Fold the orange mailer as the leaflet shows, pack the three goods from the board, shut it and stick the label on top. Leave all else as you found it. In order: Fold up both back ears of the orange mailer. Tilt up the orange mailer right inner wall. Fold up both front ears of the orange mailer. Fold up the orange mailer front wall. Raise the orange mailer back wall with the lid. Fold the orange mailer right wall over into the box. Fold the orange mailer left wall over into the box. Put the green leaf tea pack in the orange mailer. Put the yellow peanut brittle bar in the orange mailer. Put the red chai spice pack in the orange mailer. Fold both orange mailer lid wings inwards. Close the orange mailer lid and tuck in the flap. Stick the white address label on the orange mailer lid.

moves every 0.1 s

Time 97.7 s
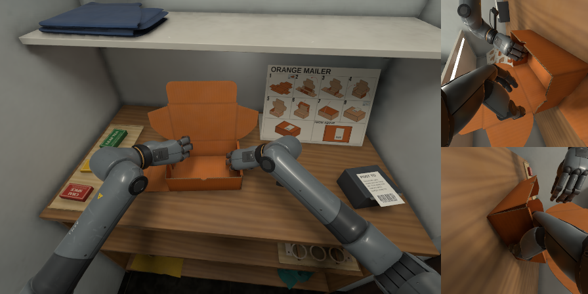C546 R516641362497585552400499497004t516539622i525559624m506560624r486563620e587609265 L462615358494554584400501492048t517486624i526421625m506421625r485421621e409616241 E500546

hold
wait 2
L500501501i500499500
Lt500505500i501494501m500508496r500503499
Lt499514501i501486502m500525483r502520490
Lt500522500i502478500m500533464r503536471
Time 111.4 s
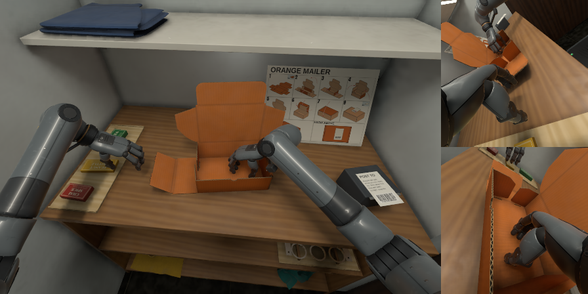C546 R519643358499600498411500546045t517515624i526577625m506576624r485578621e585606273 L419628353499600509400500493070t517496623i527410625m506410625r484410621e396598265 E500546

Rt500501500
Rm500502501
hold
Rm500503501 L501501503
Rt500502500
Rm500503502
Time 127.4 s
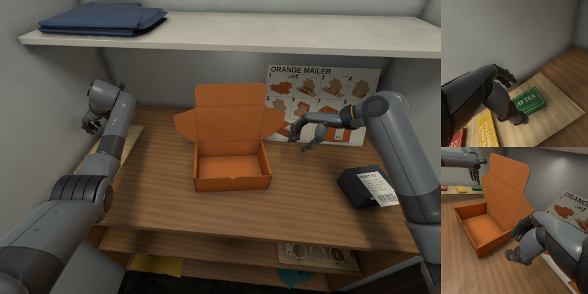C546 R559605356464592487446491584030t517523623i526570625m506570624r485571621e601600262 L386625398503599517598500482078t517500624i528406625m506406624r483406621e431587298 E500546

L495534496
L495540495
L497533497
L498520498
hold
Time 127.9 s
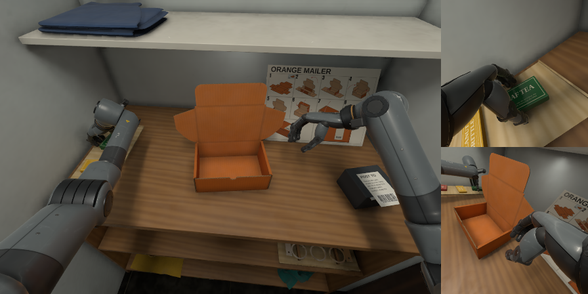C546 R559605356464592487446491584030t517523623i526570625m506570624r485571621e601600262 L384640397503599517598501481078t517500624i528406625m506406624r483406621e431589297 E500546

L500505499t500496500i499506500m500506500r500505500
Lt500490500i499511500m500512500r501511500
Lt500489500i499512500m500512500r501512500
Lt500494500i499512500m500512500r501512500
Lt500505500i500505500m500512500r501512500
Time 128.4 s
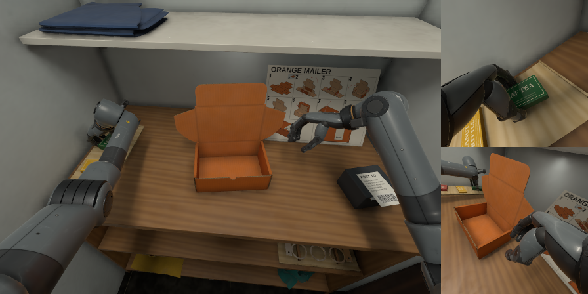C546 R559605356464592487446491584030t517523623i526570625m506570624r485571621e601600262 L384640397502599517598501481058t517491624i527418625m506415624r484414621e431589297 E500546

L503505500i500499500m500505500
R500500500500501500500 Li500498500m500505501r500505500
Lt500497500i500502500m500500501r500506500
Lt500488500i499507500m500502500
R500501501 L502505501t501481499i499511499m500504499
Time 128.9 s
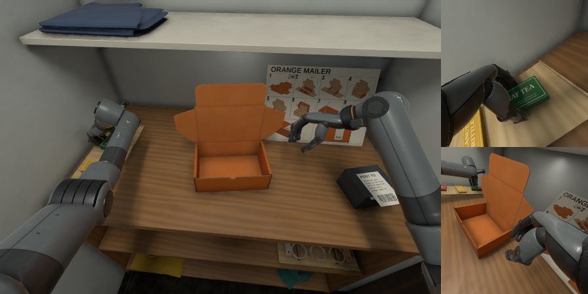C546 R559605356464592487447491584030t517523623i526570625m506570624r485571621e601600262 L384640397502599517598501481057t517494624i526421625m506419625r485422621e431589297 E500546

Lt501482499i499510499m500506499r500503500
Lt501482498i499511498m500508499
Lt501482498i499513498
R499500502 L500504500t501482498
L500501500
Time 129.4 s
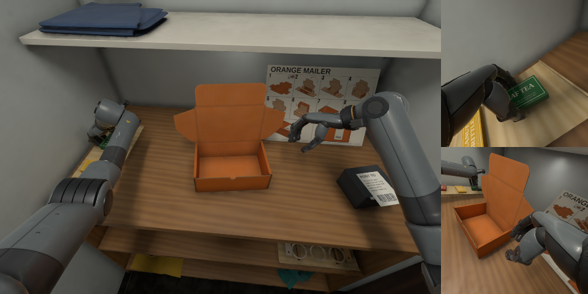C546 R559605356464592487447491584030t517523623i526570625m506570624r485571621e601600262 L384641397502599517598501482052t517491624i526423625m506422624r485422621e431588297 E500546

L501496500
L501486500
L500474500
L500474500t501481498r500504499
R500500499 L500486500
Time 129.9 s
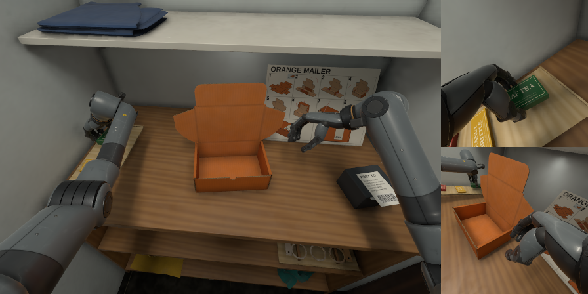C546 R559605356464592487447491584030t517523623i526570625m506570624r485571621e601600262 L385632397503599517598500482052t517492624i526423625m506422624r485423621e431589296 E500546

hold
hold
hold
hold
hold
L500498499
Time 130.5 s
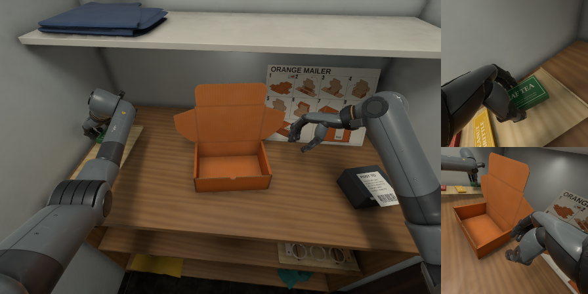C546 R559605356464592487447491584030t517523623i526570625m506570624r485571621e601600262 L385632397503599517598500481052t517492623i526423625m506423624r485423621e430589296 E500546

hold
hold
L500500499
hold
L502498498500501500500
L512488492500505500500
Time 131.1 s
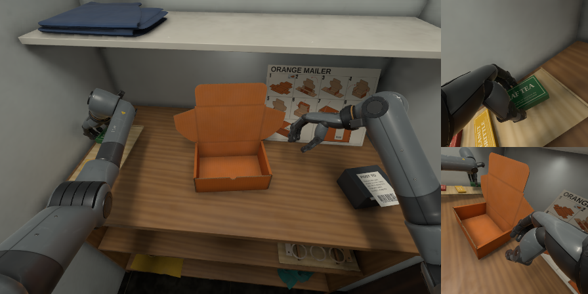C546 R559605356464592487447491584030t517523623i526570625m506570624r485571621e601600262 L385631396503599517598500481052t517492623i526423625m506423624r485423621e431590296 E500546

L523478483500509500500
L534476476501512500500
L539479471500513500500e504532470
L543484468500515500500e495529467
L546488467499517500500e492525467
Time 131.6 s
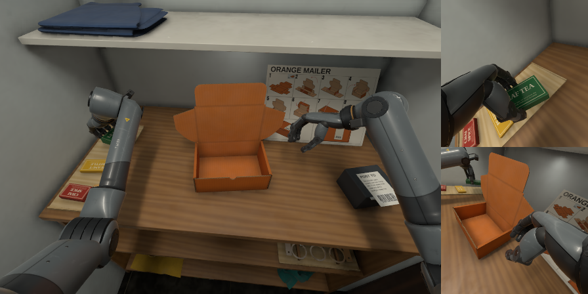C546 R559605356464592487446491584030t517523623i526570625m506570624r485571621e601600262 L402621384506598517592501460052t517492623i526423625m506423624r485423621e432606282 E500546

L549489466499518499500e495522469
L549489466499517499500e494518472
L549490466499517499500e497515474
L549492466499518499500e503514476
L549494468499518499500e502511478
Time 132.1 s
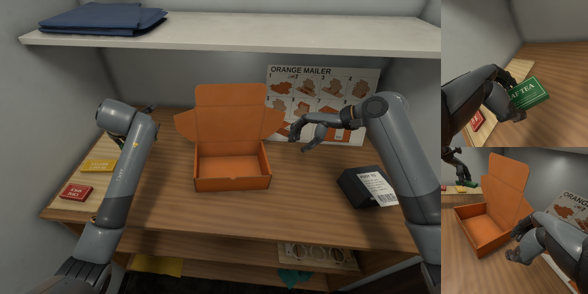C546 R559605356464592487446491584030t517523623i526570625m506570624r485571621e601600262 L429615366511598514575501433052t517492623i526423625m506423624r485423621e431616266 E500546

L550496471499517499500e496507482
L552499478499517500500e498504488
L554501486499517500500e505503495
L557502494500518499500e506500503
L559502501500518499500e501496512
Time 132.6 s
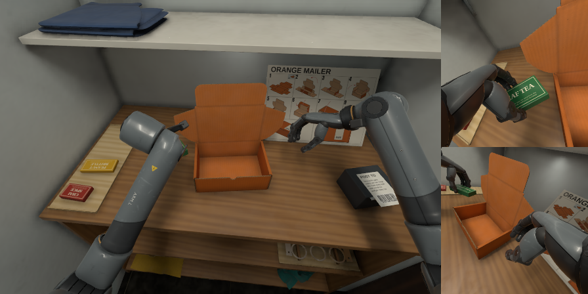C546 R559605356464592487447491584030t517523623i526570625m506570624r485571621e601600262 L457615356515599509550501413052t517492623i526423625m506423624r485423621e431618261 E500546

L559503504500517499500e503494517
L559503506500517499500e509492519
L560502507500518499500e507489523
L561502507500518500500e508487525
L561502507500517500500e506484528
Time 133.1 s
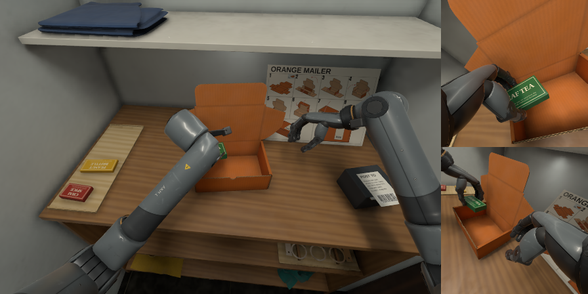C546 R559605356464592487447491584030t517523623i526570625m506570624r485571621e601600262 L489617358516599503520500402052t517492623i526423625m506423624r485423621e434613272 E500546

L556502507500516499500e508484526
L534502504500510499500e506490515
L512500501
L501499500
hold
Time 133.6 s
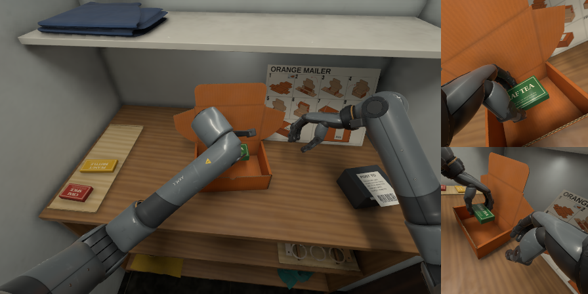C546 R559605356464592487447491584030t517523623i526570625m506570624r485571621e601600262 L505618360517599501505500400052t517492623i526423625m506423624r485423621e437609279 E500546

L500503501
L501519502
L501535503
L501541503
L501539502
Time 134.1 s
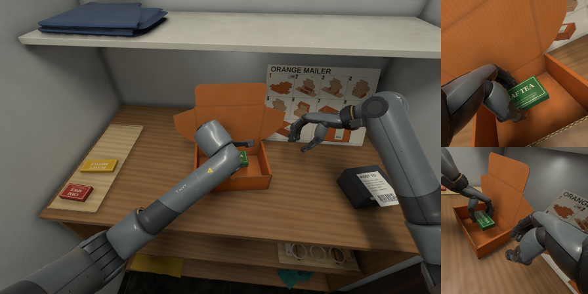C546 R559605356464592487447491584030t517523623i526570625m506570624r485571621e601600262 L505630361517599501505500400052t517492623i526423625m506423624r485423621e436611276 E500546

L500536500
L500530500t501485500i500509499m500503500r500502500
L500518500t500495500i500503500m500501500r500501500
Lt500501500i500499500m500499500r500499500
Lt500501500i500499500m500499500r500499500
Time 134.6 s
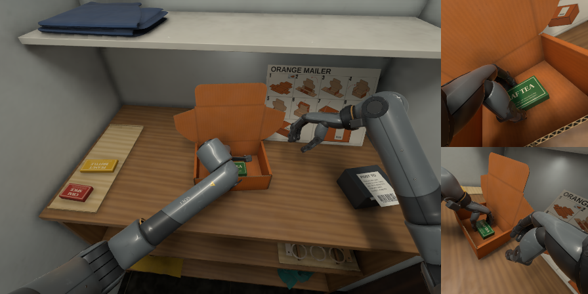C546 R559605356464592487447491584030t517523623i526570625m506570624r485571621e601600262 L505642361517599501505500400055t517494624i526422625m506422624r485422621e436613272 E500546

Lt500501500i500498500m500498500r500498500
Lt500502500i500498500m500497500r500497500
Lt500504500i501493500m500492500r499492500
Lt500504500i501491500m500492500r499491500
Lt500502500
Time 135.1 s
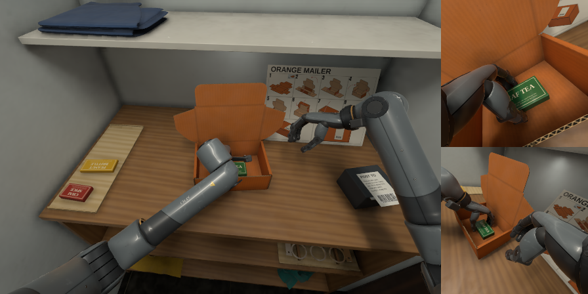C546 R559605356464592487447491584030t517523623i526570625m506570624r485571621e601600262 L505642361517599501505500400067t517498624i527414625m506414624r484414621e436613272 E500546

Lt500498500m500497500
Lt500497500
Lt500497500
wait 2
L500478500
L499456499e499492512
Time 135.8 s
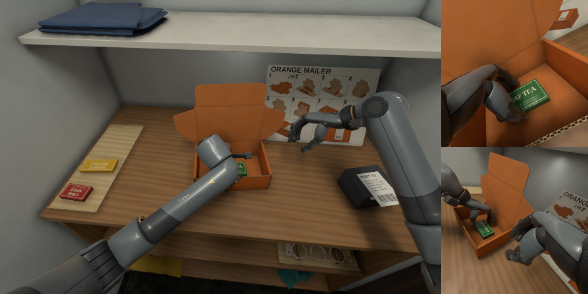C546 R559605356464592487447491584030t517523623i526570625m506570624r485571621e601600262 L505636361517598501505500400066t517495624i527412625m506412624r484412621e436613273 E500546

L495449498e497491514
L487455497t500503500i500497500m500496500r500497500e495493510
L476465494500500501500t500504500i500496500m500495500r500495500e488496502
L464476491m500496500
L453486488499501502500r500498500
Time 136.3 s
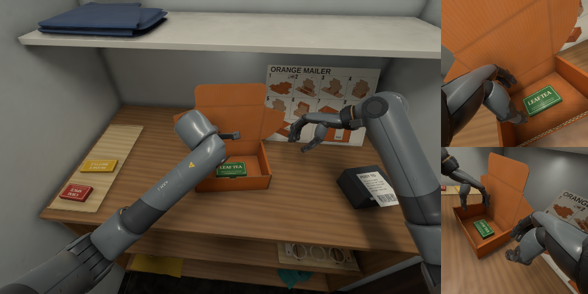C546 R559605356464592487447491584030t517523623i526570625m506570624r485571621e601600262 L493617358516599501505500400074t517499624i528409625m506408624r483408621e431610275 E500546

L446492486500501502500
L443496485500501502500
L442497486499501503500
L442497488499501503500
L441498489
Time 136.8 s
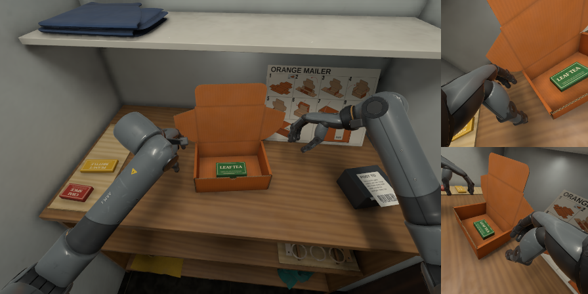C546 R559605356464592487447491584030t517523623i526570625m506570624r485571621e601600262 L462615351512599500503500400074t517499624i528408625m506408624r483407621e413612262 E500546

L441499492500500502500
L440499495500501503500e472492477
L440499498500501503500e474490479
L439500500500500503500
L439501500500500503500
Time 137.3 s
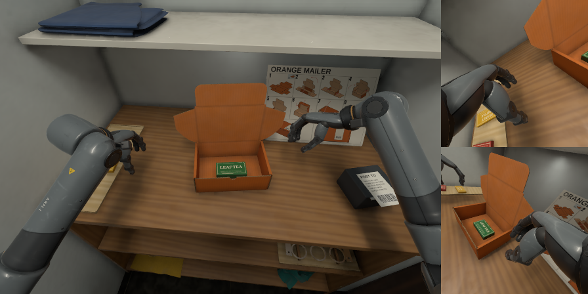C546 R559605356464592487447491584030t517523623i526570625m506570624r485571621e601600262 L430615349508600500502500400074t517499624i528408625m506408624r483407621e400608249 E500546

L440500500
L441500503500501502500
L445500509500501503500
L449501519
L455501528500500502500
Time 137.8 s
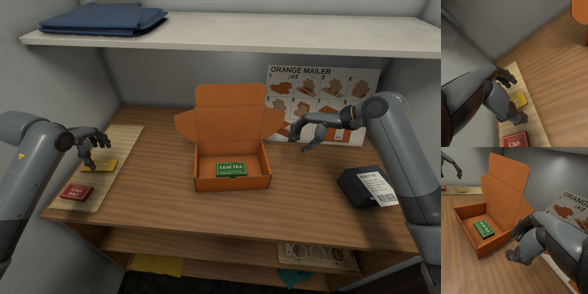C546 R559605356464592487447491584030t517523623i526570625m506570624r485571621e601600262 L400615355505600500500500400074t517499624i528408625m506408624r483407621e392602247 E500546

L462505532500501503500
L470512531500501503500
L478523521500500503500
L486530510501500503500
L494523503
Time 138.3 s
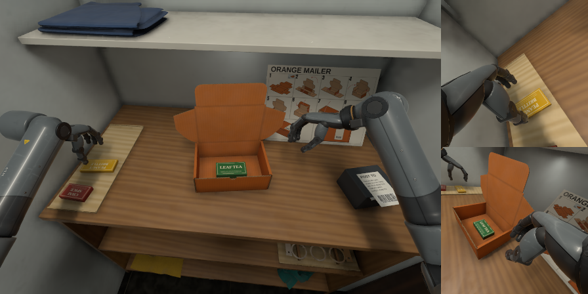C546 R559605356464592487447491584030t517523623i526570625m506570624r485571621e601600262 L386625366500600500499500400074t517499624i528408625m506408624r483407621e392599255 E500546

L499509500
hold
hold
hold
hold
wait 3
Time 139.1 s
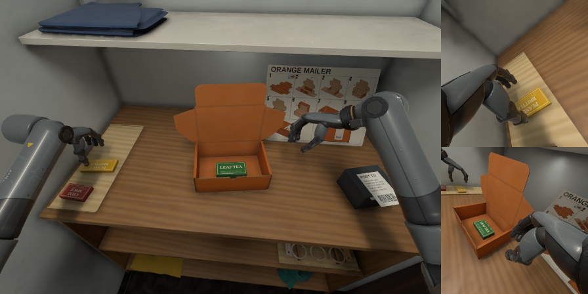C546 R559605356464592487447491584030t517523623i526570625m506570624r485571621e601600262 L386626366500600500499500400074t517499624i528408625m506408624r483407621e392599255 E500546

L500518501
L499535501500499500500
L498540500
L499532500
L500520500
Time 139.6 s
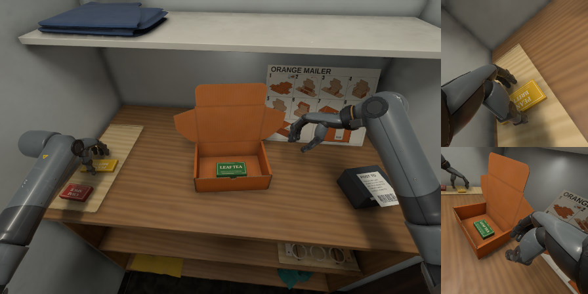C546 R559605356464592487447491584030t517523623i526570625m506570624r485571621e601600262 L386640366500600500500500400074t517499624i528408625m506408624r483407621e395603254 E500546

hold
hold
Lt500497500i500501500m500503501r500503500
Lt500491500i499507500m500509500r501508500
Lt500488500i499510500m500512500r501512500
Lt500488500i499510500m500512500r501512500
